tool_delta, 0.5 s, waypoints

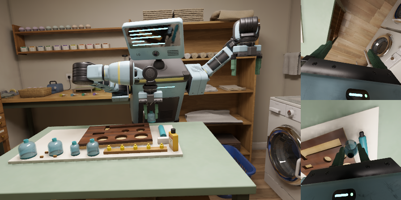R -6 255 911, 0 100 0, 100 0 0, 39. L 439 62 907, 0 100 0, 98 0 17, 110. Base. Camera 344, -1 19 98, 100 4 0

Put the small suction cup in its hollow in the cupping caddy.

R450449501500499500494 L500500500 B500500500
